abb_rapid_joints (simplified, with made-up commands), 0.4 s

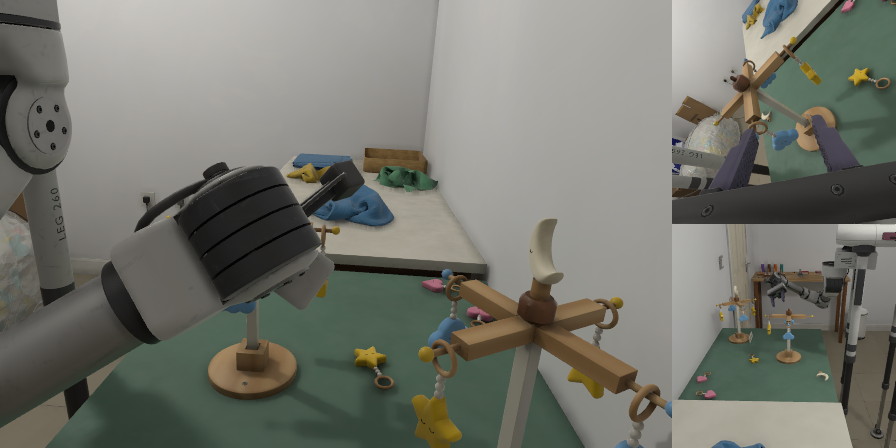R joints 83 56 -74 123 -51 94 -24, 546 18 271, -27 86 -43, 86 1 -51, 57. Torso joints 673. Base. Camera 709 -412 456, -21 93 -30, 97 23 5
MoveAbsJ [83.2,55.8,-73.7,123.0,-51.0,93.7,-23.5], v10, fine, tool0;
g_MoveTo 57.2;
Set_torso [672.7];
Set_base [0.0,0.0,0.0];

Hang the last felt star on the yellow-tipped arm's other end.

MoveAbsJ [66.1,67.6,-68.3,120.9,-60.4,83.0,-15.8], v300, fine, tool0;
g_MoveTo 57.6;
Set_base [-0.1,0.2,0.0];
